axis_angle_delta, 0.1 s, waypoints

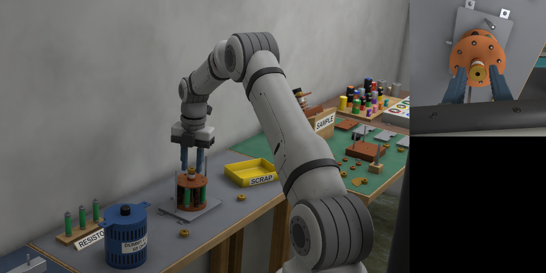R 553 -460 927, 0 0 -100, -99 -12 0, 32. Camera -109 852 1603, 40 -84 -37, -90 -44 4

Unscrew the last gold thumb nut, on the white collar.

position: 0.0 0.0 -0.1; rotation: 0.00 0.00 -1.00 42.2
